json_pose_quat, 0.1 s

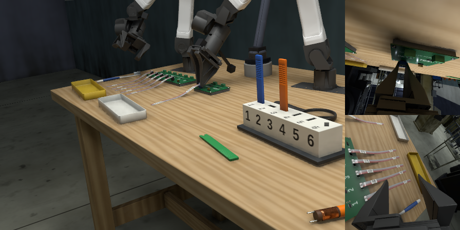R 295 -366 119, 71 44 -55, 70 -38 60, 75. L 272 -14 26, 69 -10 -71, 15 99 0, 16. Camera 1161 946 334, -59 -75 -30, -76 64 -10
{"right": {"position": [0.295, -0.366, 0.119], "rotation": [0.059, 0.684, 0.553, 0.472], "gripper": 0.075}, "left": {"position": [0.272, -0.014, 0.026], "rotation": [0.377, 0.071, 0.923, -0.027], "gripper": 0.016}}

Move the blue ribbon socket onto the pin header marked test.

{"left": {"rotation": [0.371, 0.070, 0.926, -0.028], "gripper": 0.006}}
